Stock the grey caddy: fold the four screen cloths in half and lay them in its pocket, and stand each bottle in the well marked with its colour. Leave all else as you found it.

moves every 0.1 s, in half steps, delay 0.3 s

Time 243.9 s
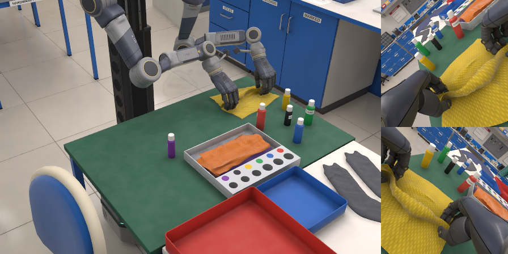C535 R538735628505600502570498429014t516537622i521564624m504567624r487564622l473566609e459681593 L575735653497600496452503588007t515464624i521442625m504442625r488448621l472446609e492699687

Ri500497499m500496500r500497500l500497500
Ri500497499m500497500
Rt500502500
Rm500498500r500499500l500499500
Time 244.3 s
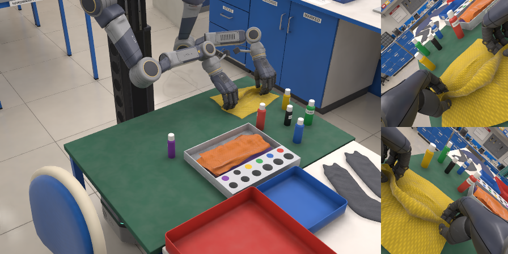C535 R538735628505600502570498429003t516543621i521560624m504563624r487561622l473563609e459681593 L575735653497600496452503588007t515464624i521442625m504442625r488448621l472446609e492699687

R499502502i500498500m500498500r500499500l500499500
Rt500503499m500497500r500498500l500498500
Ri500497500
hold
Rt500503499i500497499m500497499r500499500l500499500
Rr500499500 Lt500499500i500501500m500501500
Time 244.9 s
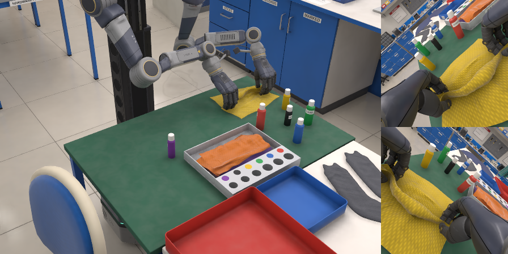C535 R539735628505600502570498429001t516544621i521559624m504561624r487559622l473560609e459681593 L575735653497600496452503588007t515464624i521442625m504442625r488448621l472446609e492699687

R496500502t500504499i500497499 L498498499t500494498i500503499m500502500
R496498502 Lt501489496i500506498m500504499
R497498500 L497496500t501487496i500507498
Ri499496499r500499500l500499500 L497496500t501491497
R497496500m500497500 L497494500m500502499
R497492500 L497492500t501492497i499506498r500501500l500501500
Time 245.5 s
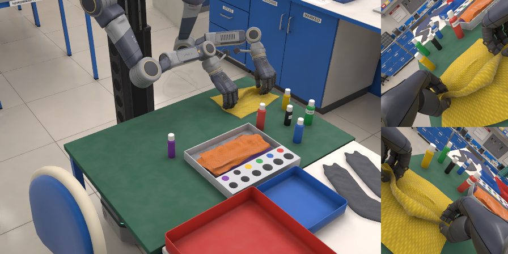C535 R538735628505600502570498429000t516544621i521559624m504559624r487557622l472559609e459681593 L575735653497600496452502588000t516459622i521445624m504445624r488448621l472446609e492699687

R498486499t501504499i500495499r500499500l500499500 L499488502
R498482499t501505498 L499484502
R498480499i500494498m501498499r500499500l500499500 L497480500i500506498
R497478500t500506498r500499500l500499500 L497476500
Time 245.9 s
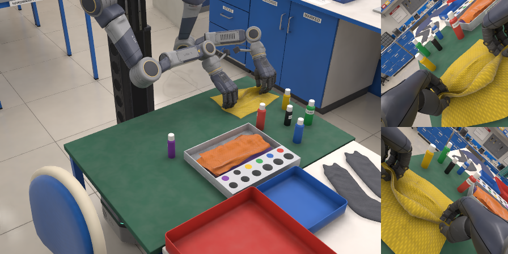C535 R538734628505600502570498429000t516544621i521559624m504558624r487556622l472558609e459681593 L575734653497600495452503588000t515458622i521445625m504446624r488448621l472446609e492699687

R497472500 L497472500
R497468500 L497468500m501502500
R499466502 L498464499
R499466502 L498464499
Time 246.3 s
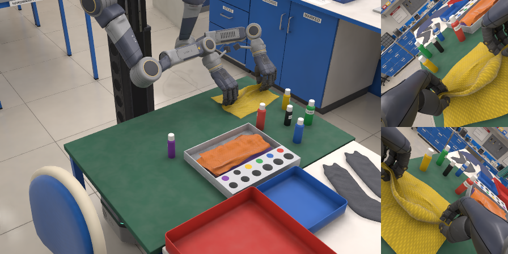C535 R538730628505600502570498429000t516544622i521558625m504558624r487555622l472557609e459680592 L575729653497600495452503588000t515458622i521445625m504446624r488449621l472447609e494699687

R497476500 L497478500m500502499r500501500
L497492500l501501500
hold
hold
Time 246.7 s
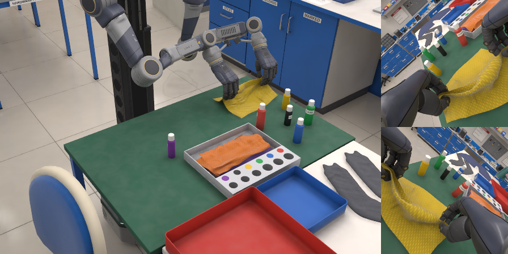C535 R539723628505600502570498429000t516544622i521559625m505558624r487555622l472557609e460679592 L575722653497600495452503588000t515458622i521445625m504446625r488449621l472447609e496700685

hold
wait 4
R498482499e507490493 L496484499
R497464498e510486490 L496466499
R493450493e508486489 L494450498
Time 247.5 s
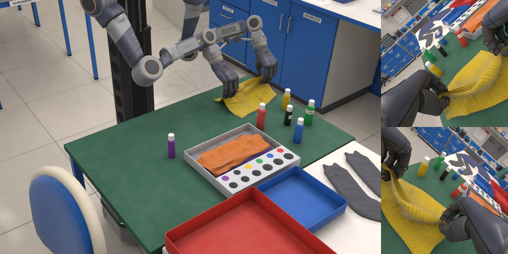C535 R538722628505600502570498429000t516544622i521559625m505558624r487555622l472557609e460679592 L575722653497600495452503588000t515458622i521445625m504446624r488450621l473448609e496700685

R489442487e508486486 L491442496502500501500
R484444484e502488484 L484444491
R476450478e494492481 L479450485
R464458472498500499500e481498474 L467456474498502499500
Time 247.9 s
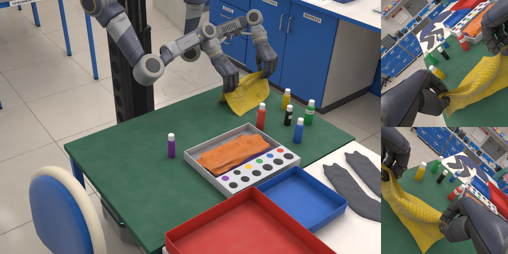C535 R537713627505600502570498429000t516544622i521559625m505558624r487555622l472557609e462676589 L574712653497600496452502588000t515458622i521445625m504446624r488450621l473448609e500700683

R455462463e469502471 L458460465
R450472460498502499500e462506470 L454470462498500499500
R447480460e457508471 L452480461
R449488461497500500500 L450488460497500500500
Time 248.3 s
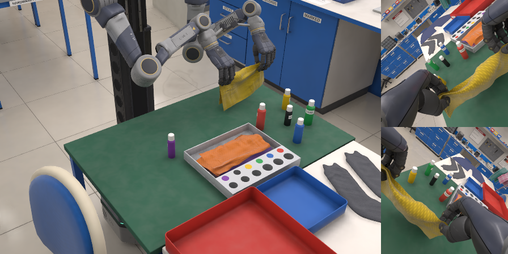C535 R531703620506600502570497429000t516544622i521559625m505558624r487555622l472557609e458675583 L568702647497600495453503588000t515458622i521445625m504446624r488450621l473448609e501700683

R450490460 L450490460
R449492458498500499500 L450492460498500499500
R447494457e436508476 L449494458497500498500
R447496457498500499500e436504476 L447494457
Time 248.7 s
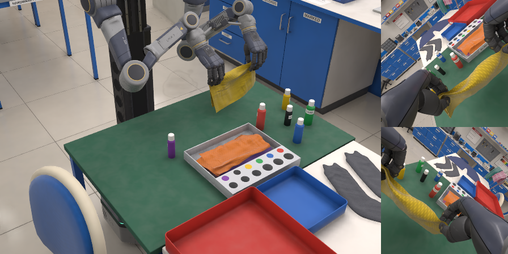C535 R520700611506600500569496428000t516544622i521559625m505558624r487555622l472557609e447678577 L557699638498600494453504588000t515458622i521445625m504446624r488450621l473448609e496700687

R447496457e432504481 L449494458
R450496457497500500500e430502484 L450496457498500499500
R453496456e429498486 L453496456
R455498456498500499500e429496489 L455498456497502498500
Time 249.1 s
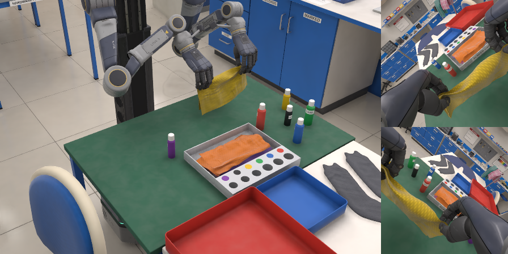C535 R509698601508600500569494428000t516544622i521559625m505558624r487555622l472557609e432680573 L546698628499600493453505588000t515458622i521445625m504446624r488450621l473448609e493699693

R458500455498500499500e428494490 L459500454
R463500452497500500500e430488492 L463500452498500499500
R470498446497500500500e433484494 L470498449
R475498443497500498500e436482493 L475498443497500498500
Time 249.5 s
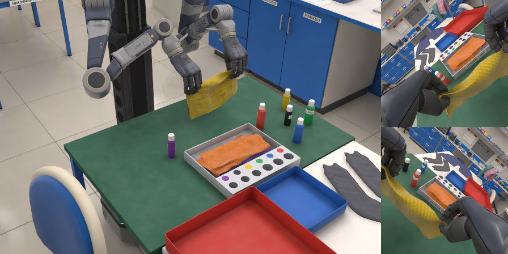C535 R499698591508600498569493428000t516544622i521559625m505558624r487555622l472557609e416679570 L536698618500600492454507588000t515458622i521445625m504446624r488450621l473448609e495699696

R479500440e439482496 L479498440
R484500444498500499500e450482498 L484498444
R486498451e461484499 L488500452497500500500
R491498464498502499500e473488500 L491500464
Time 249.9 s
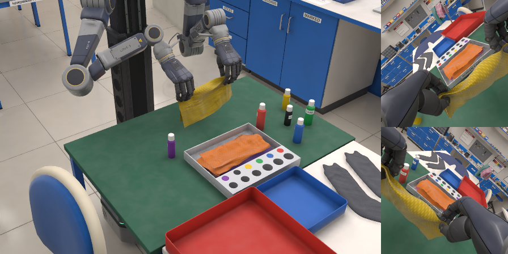C535 R493698578509600497569491429000t516544622i521559625m505558624r487555622l472557609e402675569 L531698605501600490453509588000t515458622i521445625m504446624r488450621l473448609e502700689

R495498477 L495498477498500499500
R497498488498500499500 L498498489498500499500
hold
hold
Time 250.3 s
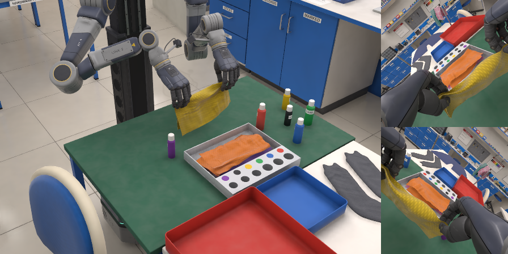C535 R491698569510599496569490428000t516544622i521559625m505558624r487555622l472557609e395672569 L529698596501599490453510588000t515458622i521445625m504446624r488450621l473448609e505700683

hold
hold
R500500503
R502500504 L501500506
hold
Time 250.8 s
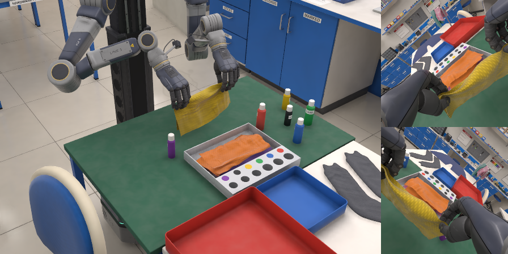C535 R491698569510599495569490428000t516544622i521559625m505558624r487555622l472557609e394672569 L529698596501599489453510588000t515458622i521445625m504446624r488450621l473448609e505700683

hold
hold
hold
hold
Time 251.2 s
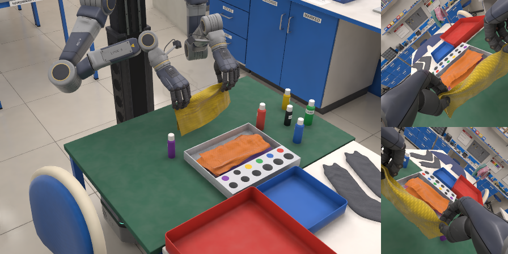C535 R491698569510599495569490428000t516544622i521559625m505558624r487555622l472557609e395672569 L529698596501599489453510588000t515458622i521445625m504446624r488450621l473448609e505700683

hold
hold
R507494493 L509494491
R517490480498500499500 L517490480498500499500
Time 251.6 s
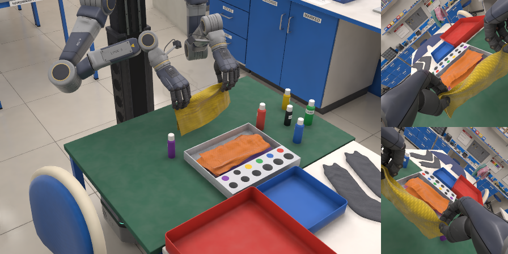C535 R491698569510599495569490428000t516544622i521559625m505558624r487555622l472557609e395672569 L529698596501599489453510588000t515458622i521445625m504446624r488450621l473448609e505700683

R526486467 L526486467497500498500
R532482459497500498500 L532482459497500498500
R533482454e525482476 L533482454497500498500
R533486454497500498500e522480476 L533486454497500498500
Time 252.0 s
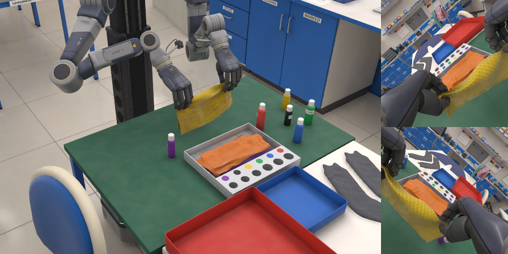C535 R495696565511599495569489428000t516544622i521559625m505558624r487555622l472557609e398671567 L532696592502599488453512588000t515458622i521445625m504446624r488450621l473448609e508699678

R534490456495500497500 L534492456497500498500
R535494454 L534496456497500498500
R534496453497500498500 L535496454497500498500
R534498453497500498500 L535496454497500498500
